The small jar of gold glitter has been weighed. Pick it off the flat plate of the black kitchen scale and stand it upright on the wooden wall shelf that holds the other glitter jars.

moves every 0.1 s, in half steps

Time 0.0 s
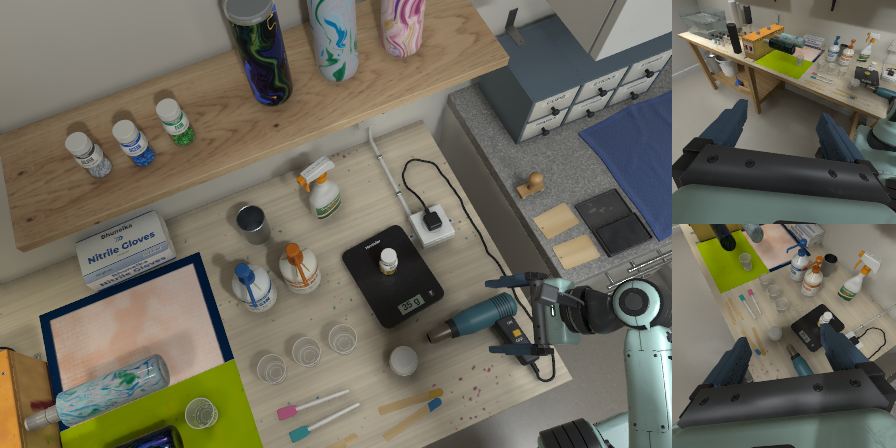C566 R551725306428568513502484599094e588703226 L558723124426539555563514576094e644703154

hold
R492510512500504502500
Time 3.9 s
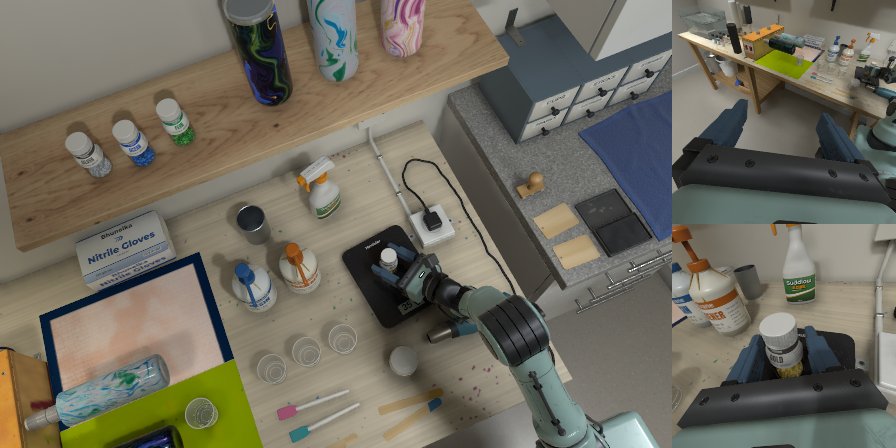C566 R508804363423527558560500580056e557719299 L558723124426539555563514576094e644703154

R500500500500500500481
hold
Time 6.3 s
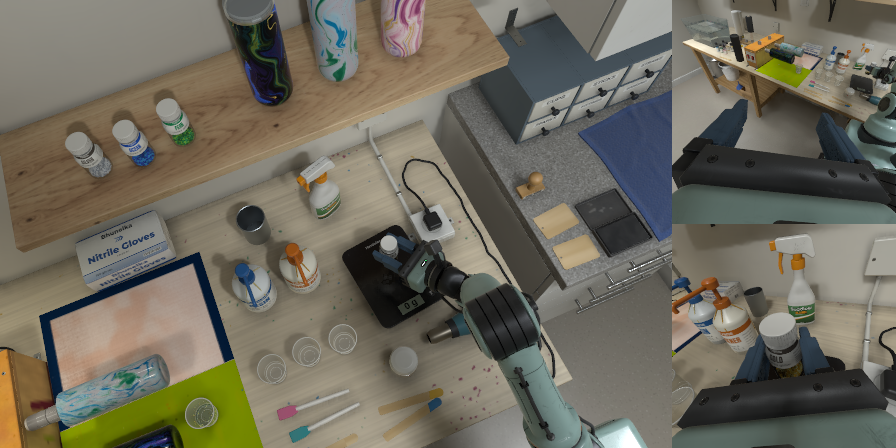C566 R508785363423528558560500580041e549700298 L558704124426539555563514576094e643683155

R489408508500506500500
R485382509500508500500
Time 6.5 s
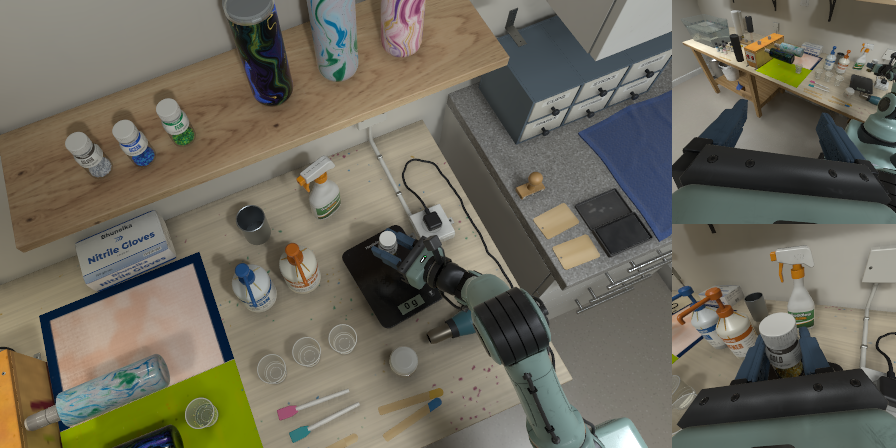C566 R507778364424528559561500579041e552696294 L558704125426539555563514576094e643683155

R482364510500508500500
R480358512500508500500
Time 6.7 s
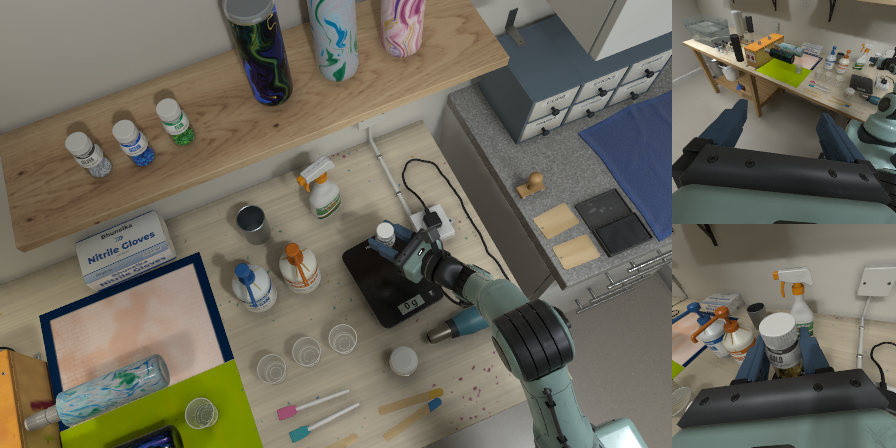C566 R506771364425528560563500578041e558690287 L558704124426538555563514576094e643683155

R480358512500508500500
R482358514500510500500
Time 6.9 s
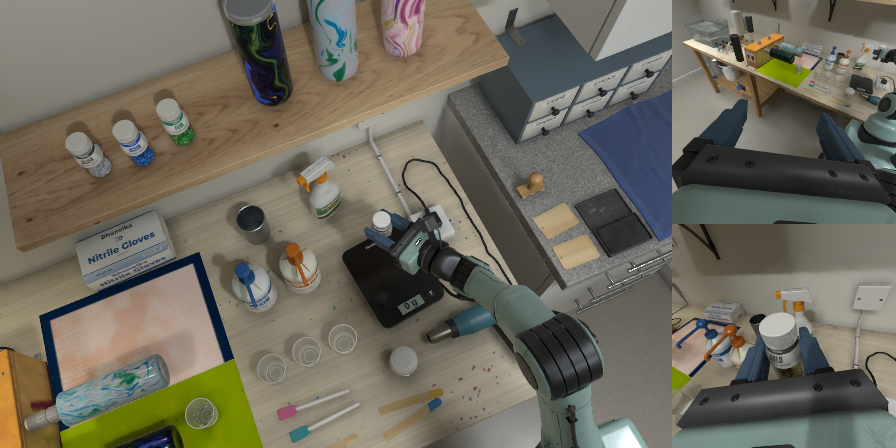C566 R504759365426528562564500577041e564685281 L558704124426539555563514576094e643683155

R480356512500510500500
R480356512500510500500
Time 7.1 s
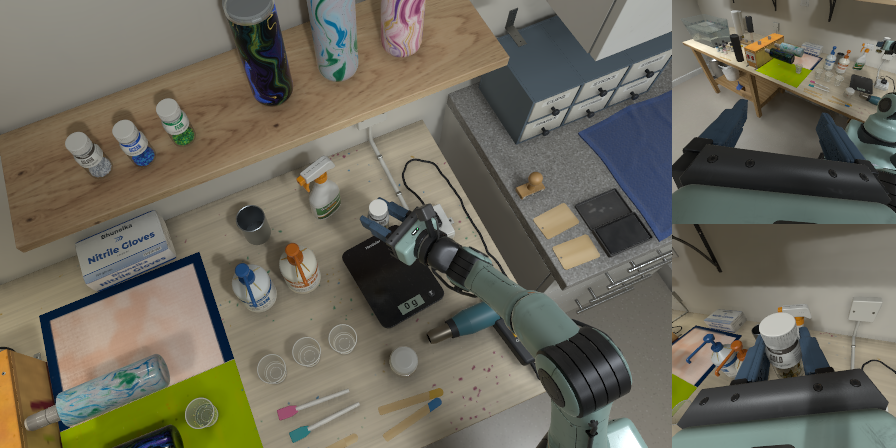C566 R502744367429528564567500574041e569682276 L558704124426538555563514576094e643683155

R480358512500508500500
R482362512500508500500
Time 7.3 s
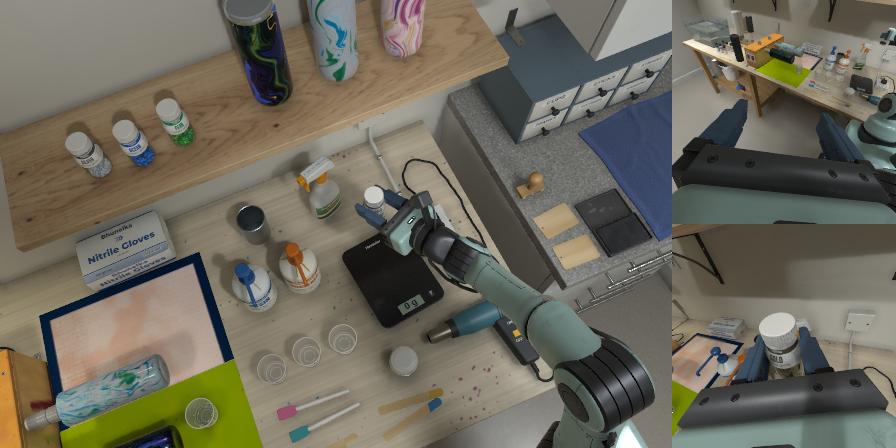C566 R501736367430528566568500573041e574680272 L558704124426538555563514576094e643683155

R486384511500508500500
R489408508
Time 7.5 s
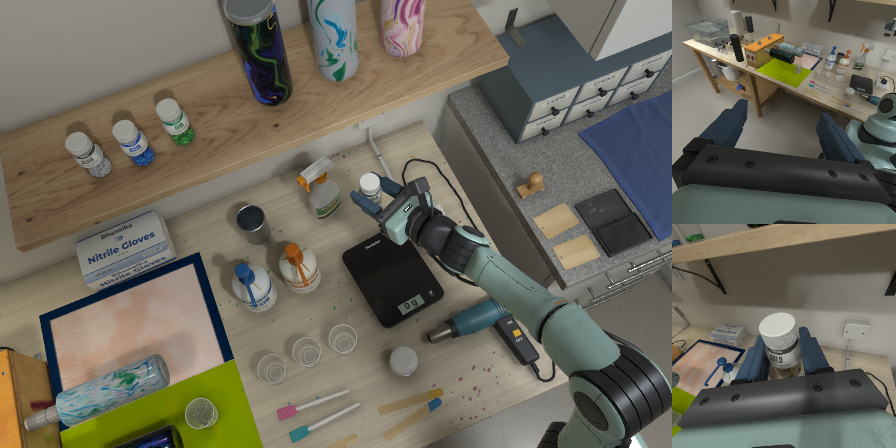C566 R499722368432528567570500571041e578679270 L558704124426538555563514576094e643683155

R491428508502504502500
R493436505502504500500
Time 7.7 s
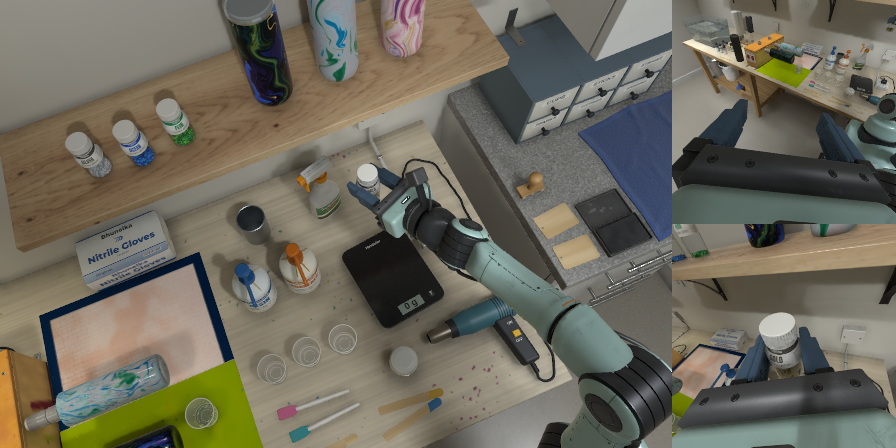C566 R498716369433528568571500570041e580679270 L558704124426538555563514576094e643683155

R493438505502504502500
R493440505500504500500e566518554
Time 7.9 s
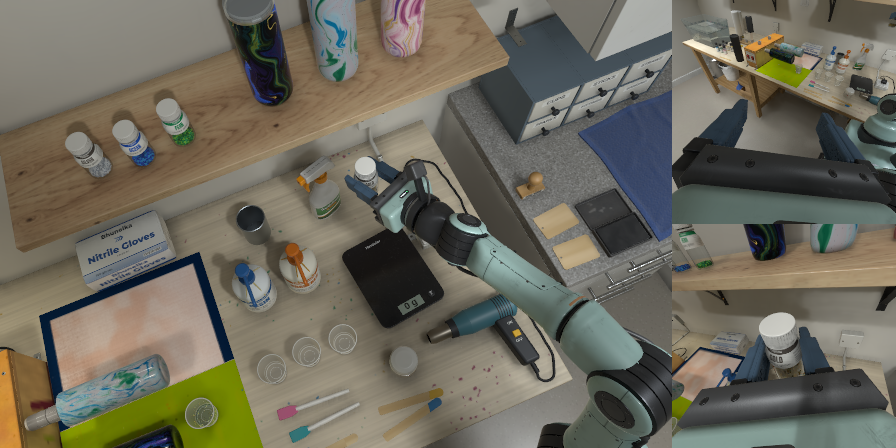C566 R498712369433528569572499570041e584679272 L558704124426538555563514576094e643683155

R493448507500504500500e561524561
R492452510500504500500
